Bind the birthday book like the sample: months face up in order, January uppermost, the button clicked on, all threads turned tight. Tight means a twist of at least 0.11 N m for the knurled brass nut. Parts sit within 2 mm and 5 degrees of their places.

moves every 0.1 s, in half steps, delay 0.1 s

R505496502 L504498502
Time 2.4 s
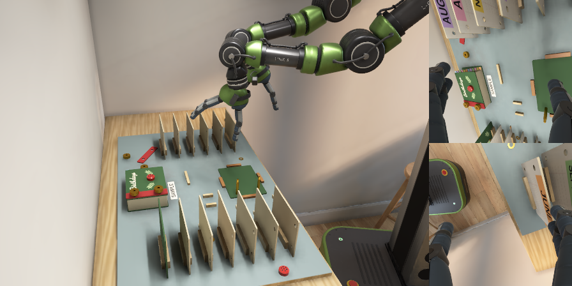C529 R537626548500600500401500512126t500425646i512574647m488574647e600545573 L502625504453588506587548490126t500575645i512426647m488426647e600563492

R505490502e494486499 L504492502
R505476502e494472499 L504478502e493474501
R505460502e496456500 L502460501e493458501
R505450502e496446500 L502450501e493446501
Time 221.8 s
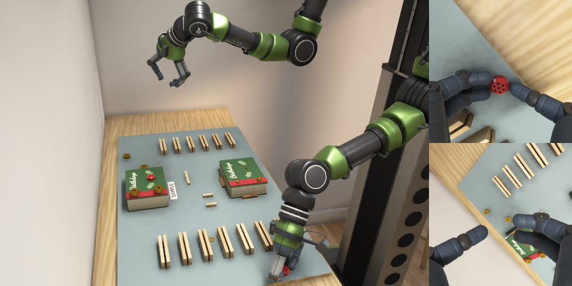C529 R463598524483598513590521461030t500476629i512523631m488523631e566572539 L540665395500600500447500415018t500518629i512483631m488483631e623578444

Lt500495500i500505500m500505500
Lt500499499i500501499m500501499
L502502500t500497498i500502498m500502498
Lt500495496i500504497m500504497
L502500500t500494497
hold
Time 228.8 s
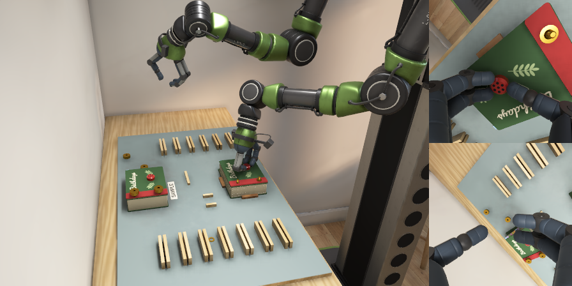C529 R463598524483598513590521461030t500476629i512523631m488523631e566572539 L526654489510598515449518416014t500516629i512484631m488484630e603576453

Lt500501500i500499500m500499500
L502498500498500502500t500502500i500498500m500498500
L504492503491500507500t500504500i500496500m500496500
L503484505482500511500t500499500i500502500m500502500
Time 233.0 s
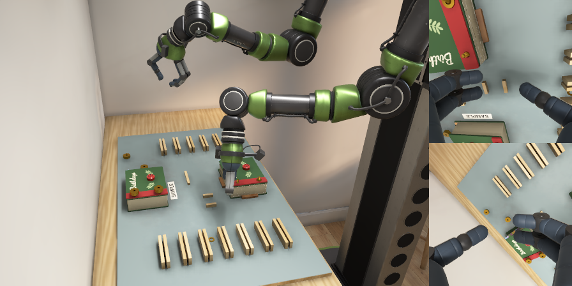C529 R463598524483598513590521461030t500476629i512523631m488523631e566572539 L509648450497598518500518402045t500532630i512470631m488470631e595574445

L461504397512460500500
L462502401512460500500
L467502410512464500500
L474500427508472499500
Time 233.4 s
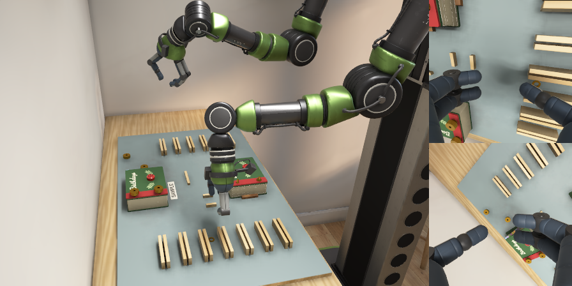C529 R463598524483598513590521461030t500476629i512523631m488523631e566573539 L502649432492597525524526406045t500532630i512469631m488469631e585571439

L481500449506480499500
L492500473502488500500
L498498490
hold
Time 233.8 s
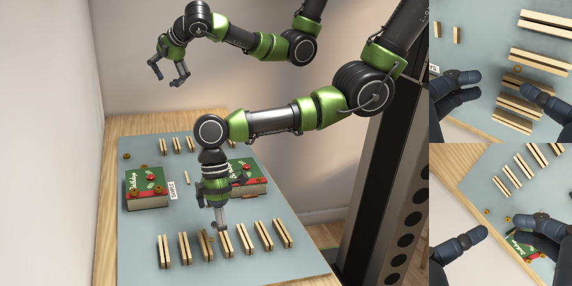C529 R463598524483598513590521461030t500476629i512523631m488523631e566573539 L498649424490596527535529411045t500532630i512469631m488469631e581569437

hold
hold
hold
hold
hold
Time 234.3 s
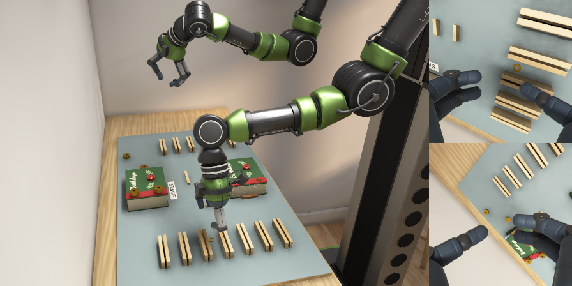C529 R463598524483598513590521461030t500476629i512523631m488523631e566573539 L498649424489596527535529411045t500532630i512469631m488469631e581569437

L502498502
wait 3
L502510500
L502520500
L502534502502500500500
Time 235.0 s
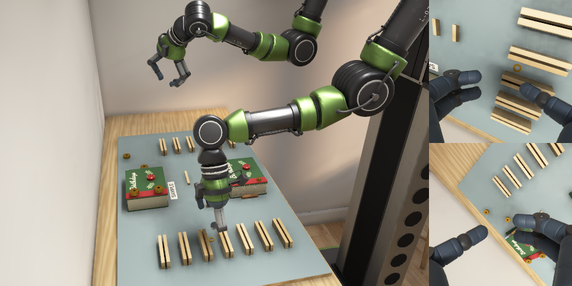C529 R463598524483598513590521461030t500476629i512523631m488523631e566573539 L498651424489596527535529411045t500532630i512469631m488469631e581569437

L500540502
L502546500
L502546500
L502538500
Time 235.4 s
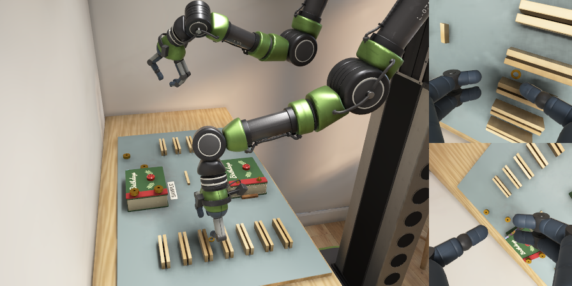C529 R463598524483598513590521461030t500476629i512523631m488523631e566573539 L498659424489595528535530411045t500532630i512469631m488469631e577567436

L504528501
L504518501
L502510500
L502506500
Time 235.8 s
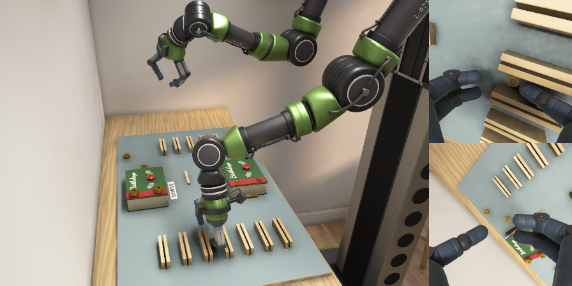C529 R463598524483598513590521461030t500476629i512523631m488523631e566573539 L498663424489596528535530411045t500532629i512469631m488469631e575566436

hold
hold
L502502502
Lt500502501
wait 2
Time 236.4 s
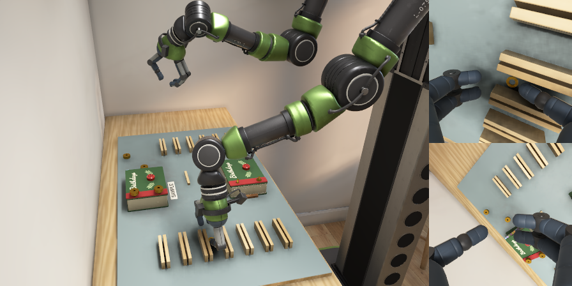C529 R463598524483598513590521461030t500476629i512523631m488523631e566572539 L498663424489596527535529411045t500531629i512469631m488469631e574566436

L501500504
L500500512t500503502
L496500524
L495502532t500502501
L495502536
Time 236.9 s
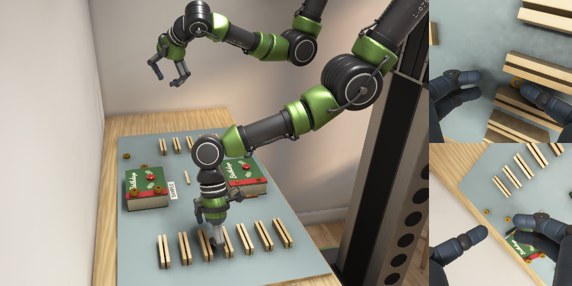C529 R463598524483598514590521461030t500476629i512523631m488523631e566572539 L497663427489596527535529411046t500533630i512469631m488469631e574565437

L497502536
L494502538
L495502536t500500501
L495502536
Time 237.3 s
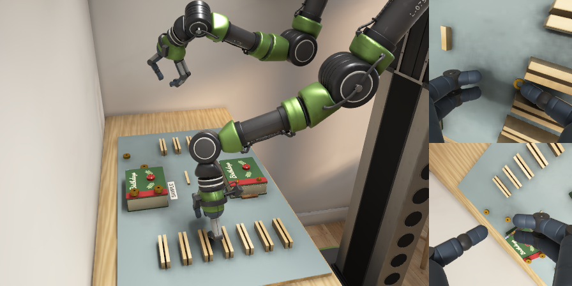C529 R463598524483598513590521461030t500476629i512523631m488523631e566573539 L495663432489596527535529411047t500533629i512469631m488469631e572565439

L495502536
L497500534
L498500526
Lt500500501
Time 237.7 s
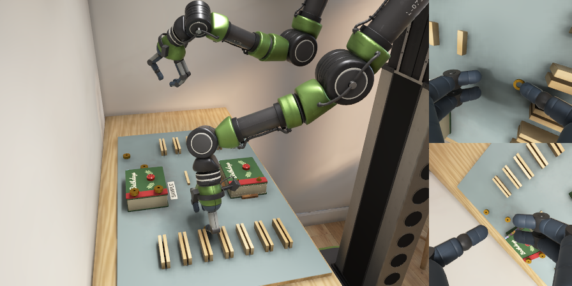C529 R463598524483598513590521461030t500476629i512523631m488523631e566573539 L494663438489596527535529411046t500533630i512469631m488469631e571564441

hold
hold
L504502501
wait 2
L504480499494502497500t500491500i500509500m500509500
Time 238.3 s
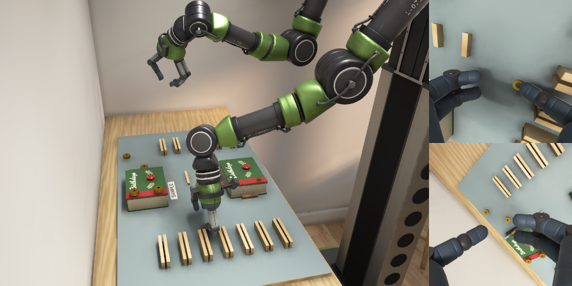C529 R463598524483598513590521461030t500476629i512523631m488523631e566573539 L494663438489596527535529411045t500532630i512469631m488469631e571564441

L507462495486502496500t500488500i500512500m500512500
L507436491479504493500t500487499i500512499m500512499
L512422490473506490500t500497498i500502499m500502499
L510414487471508490500t500493496i500505498m500505498
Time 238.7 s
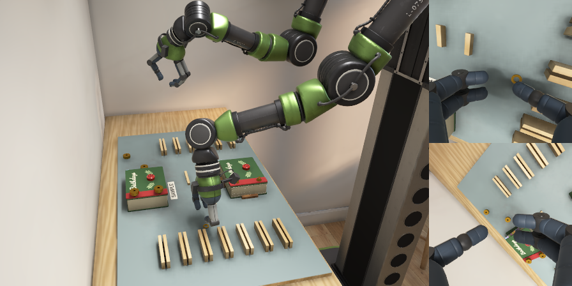C529 R463598524483598513590521461030t500476629i512523631m488523631e566573539 L495656437492598519534520408023t500520630i512480631m488480631e575566443

L510418487471506490500t500498500i500501500m500501500
L508434489477504491500t500493498i500505499m500505499
L505454493483502493500t500491496i500507497m500507497
L505474497t500500501i500501500m500501500
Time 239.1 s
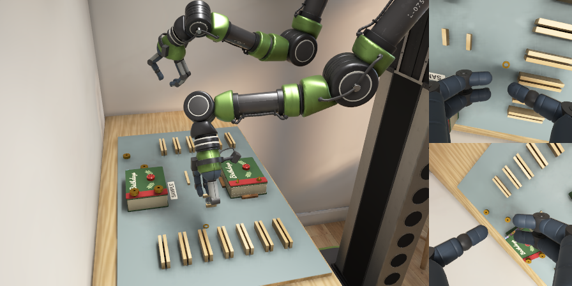C529 R463598524483598513590521461030t500476629i512523631m488523631e566573539 L497643435498600503532504405015t500515628i512483630m488483630e576567445

Lt500504503i500499502m500499502
hold
hold
R502500500 L502500500i500499500
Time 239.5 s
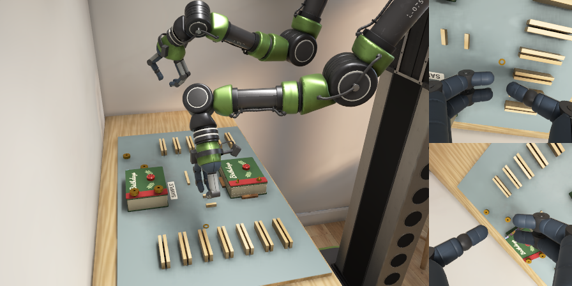C529 R463598524483598513590521461030t500476629i512523631m488523631e566573539 L497640434499600500531501405016t500517629i512484631m488483631e577567445

R502510500e496508499 L502510500t500501500e494506499
R502526500e496526499 L500526500e494524499
R502542500e496542499 L502542500e494540499
R502548500e496550499 L502548500e494548499
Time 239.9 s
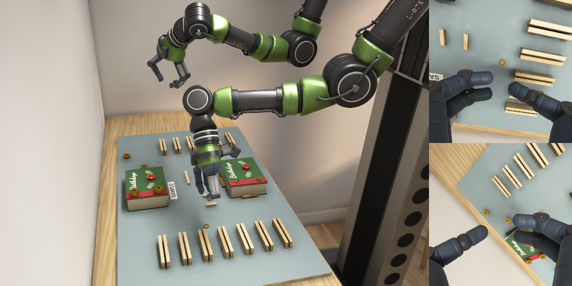C529 R463601524483598513590521461030t500476629i512523631m488523631e566576539 L497643434499600500531501405018t500518629i512483631m488483631e576571445

R502542500e496546497 L502542500e496544499
R502526500e496530497 L502526500e496530499
hold
hold
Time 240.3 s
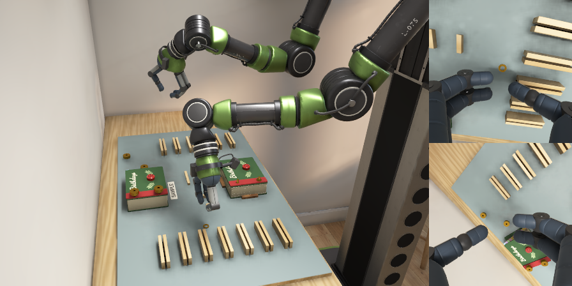C529 R463608524483598513590521461030t500476629i512523631m488523631e566582539 L497650434499600500531501405018t500518629i512483631m488483631e577577445

hold
L502512498498502498500
L503524496496502497500
L501536494
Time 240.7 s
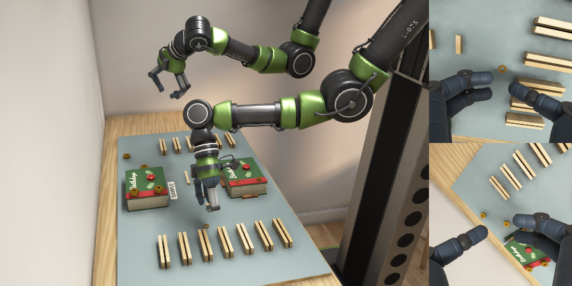C529 R463608524483598513590521461030t500476629i512523631m488523631e566582539 L497651434500600500531500405018t500518629i512483631m488483631e575576445

L501544494494500499500
L501548494
L503550496
L502540498
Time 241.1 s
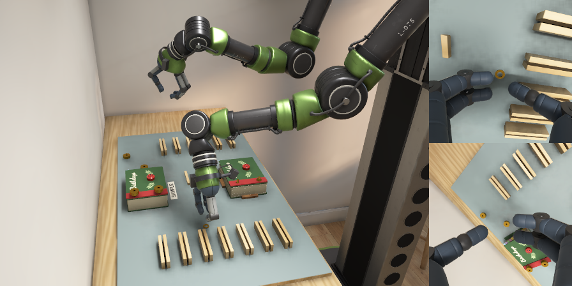C529 R463608524483598513590521461030t500476629i512523631m488523631e566582539 L497659433501600497531497405018t500518629i512483631m488483631e571574446

L504530501
L502520500
L502512500
hold
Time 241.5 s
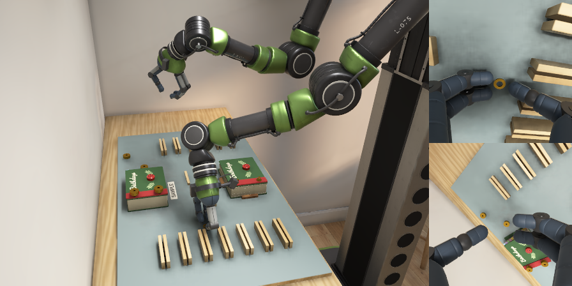C529 R463608524483598513590521461030t500476629i512523631m488523631e566582539 L496665433501600497531497405018t500518629i512483631m488483631e569572446

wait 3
L502502500
Lt500495500i500505500m500505500
hold
Li500505500m500505500
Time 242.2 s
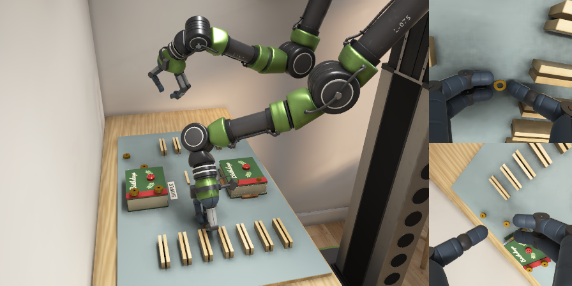C529 R463608524483598513590521461030t500476629i512523631m488523631e566582539 L496665433501600497531497405012t500515629i512486631m488486631e568572446

Lt500496500i500505500m500505500
L504500501t500496501i500505500m500505500
Lt500496501i500505500m500505500
Lt500496501i500505500m500505500
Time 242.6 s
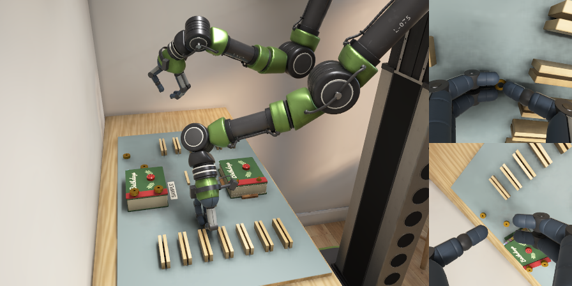C529 R463608524483598513590521461030t500476629i512523631m488523631e566582539 L496665433501600497531497405002t500510629i512491631m488491631e569572446

Lt500500501i500501500m500501500
Lt500498498i500501498m500502498
Lt500497497i500502497
Li500502498
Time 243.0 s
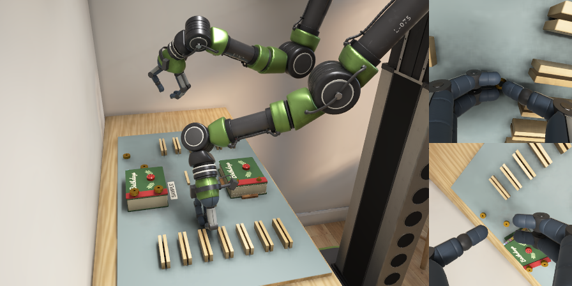C529 R463608524483598513590521461030t500476629i512523631m488523631e566582539 L497665433501600497531497405002t500511629i512491630m488492631e569572446

hold
hold
L505478505500502500500
L508456513500504500500
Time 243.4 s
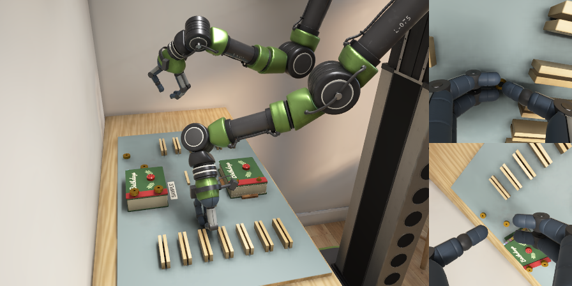C529 R463608524483598513590521461030t500476629i512523631m488523631e566582539 L497665433501600497530497405002t500511629i512491630m488492630e569573446

L521444537500510500500
L533444562502518500500
L546452582502524498500
L549460590502526500500
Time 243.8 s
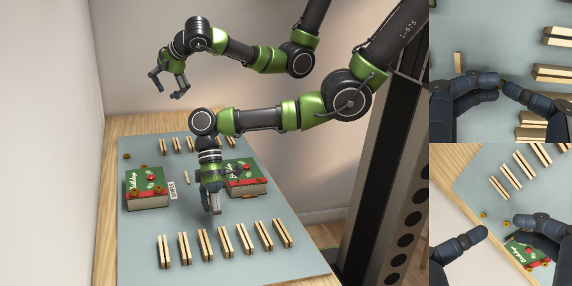C529 R463608524483598513590521461030t500476629i512523631m488523631e566582539 L501655442501600497521497402002t500511629i512491630m488492630e581579448

L551466594502526500500
L549468594504526501500
L548468588504524499500
L544470581504522499500
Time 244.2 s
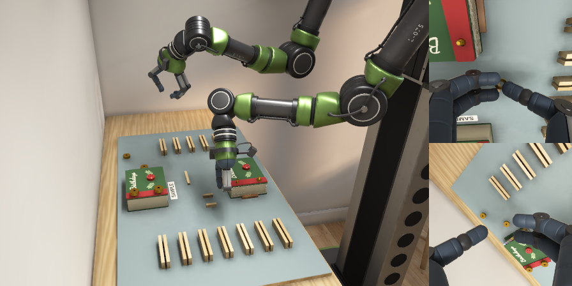C529 R463608524483598513590521461030t500476629i512523631m488523631e566582539 L510650459500600499506499400002t500511629i512491630m488492630e591583451

L535476564502518498500
L525484546502514500500
L515490524
hold
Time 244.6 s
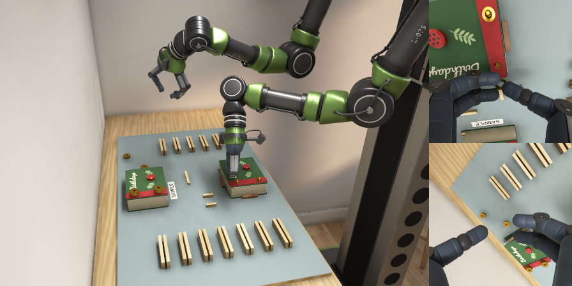C529 R463608524483598513590521461030t500476629i512523631m488523631e566582539 L515646468500600499496499400002t500511629i512491630m488492630e596584453

L504498503
hold
hold
L512506498
L523514497
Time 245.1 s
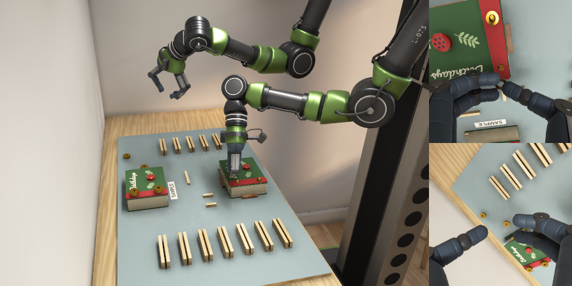C529 R463608524483598513590521461030t500476629i512523631m488523631e566582539 L516646468500600500496500400002t500511629i512491630m488492630e596584452

L523518497
L514518500
L506518499
L502516500
